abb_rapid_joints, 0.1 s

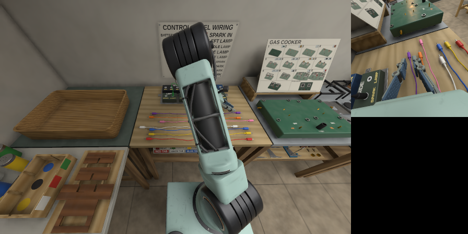R joints -28 41 -34 108 -47 48 -52, 505 -211 52, 0 -82 -58, -100 0 -1, 21. Torso joints 292. Base. Camera -2 134 565, 65 0 -76, -1 -100 0
MoveAbsJ [-28.2,41.3,-33.5,107.7,-47.1,48.4,-52.2], vmax, fine, tool0;
g_MoveTo 21.0;
Set_torso [292.2];
Set_base [0.0,0.0,0.0];

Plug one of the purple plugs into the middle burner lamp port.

MoveAbsJ [-28.4,41.8,-33.5,107.8,-47.3,48.1,-51.7], vmax, fine, tool0;
